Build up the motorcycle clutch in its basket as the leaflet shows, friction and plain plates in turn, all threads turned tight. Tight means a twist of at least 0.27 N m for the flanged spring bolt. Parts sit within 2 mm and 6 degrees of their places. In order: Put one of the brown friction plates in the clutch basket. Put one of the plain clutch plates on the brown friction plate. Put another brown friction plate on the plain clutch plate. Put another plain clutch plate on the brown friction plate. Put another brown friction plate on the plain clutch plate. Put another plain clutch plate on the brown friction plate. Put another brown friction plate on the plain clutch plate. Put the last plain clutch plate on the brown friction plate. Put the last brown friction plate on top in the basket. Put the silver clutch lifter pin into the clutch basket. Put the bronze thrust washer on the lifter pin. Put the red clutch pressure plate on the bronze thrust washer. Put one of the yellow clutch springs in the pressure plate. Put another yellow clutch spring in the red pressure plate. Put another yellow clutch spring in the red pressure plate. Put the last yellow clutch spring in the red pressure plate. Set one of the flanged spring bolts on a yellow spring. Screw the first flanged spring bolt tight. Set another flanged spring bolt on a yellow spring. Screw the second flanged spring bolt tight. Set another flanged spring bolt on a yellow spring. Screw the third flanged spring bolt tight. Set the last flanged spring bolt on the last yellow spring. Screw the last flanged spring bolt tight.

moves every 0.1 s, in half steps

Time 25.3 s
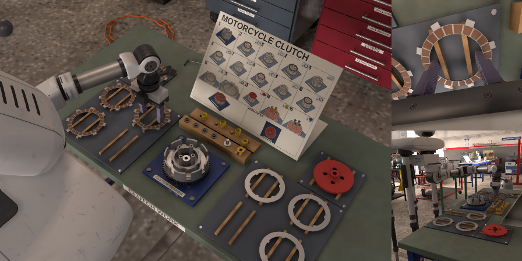C549 R465754485500600499579499439060e387703441

R500506500
R500502500500500500500
hold
hold
hold
hold
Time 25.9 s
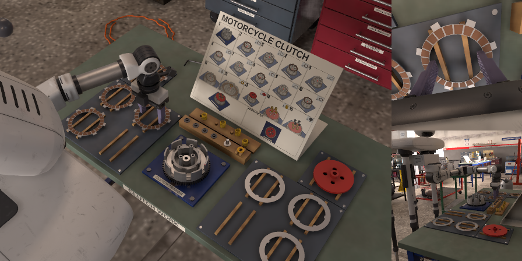C549 R465754485501600499579499439067e386704441

R500496500
R500490500
R500480500
R501470497
R508460485500504500500
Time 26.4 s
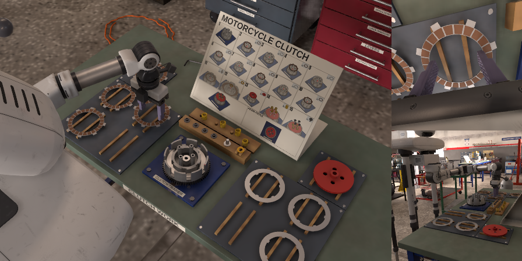C549 R465749484500600499579499439067e387702441

R518452469500508500500
R533444445500510500500
R541442427500512500500
R547444416500514500500
R548452413500514500500
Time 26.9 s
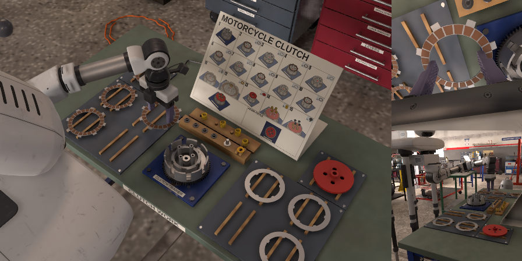C549 R474735467500600500572500431067e389694442

R550466409500514500500
R551484407497514499500
R552496404497514499500
R549502407499512498500
R545504421500510500500
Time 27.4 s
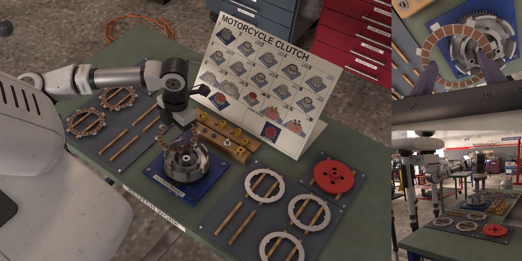C549 R487732443500600500563500423067e397690446

R534504435500508500500
R525502456497506499500
R515502472497504499500
R509502487500502500500
hold
